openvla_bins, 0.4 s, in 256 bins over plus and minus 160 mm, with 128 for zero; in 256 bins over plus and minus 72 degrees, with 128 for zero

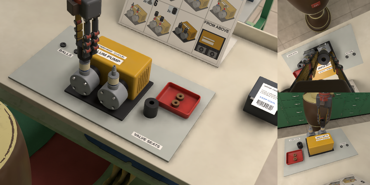R -157 -138 1322, -9 70 71, -61 -60 52, 42. Camera 1880, 9 -69 -72

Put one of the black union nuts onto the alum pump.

125 148 148 128 128 128 63
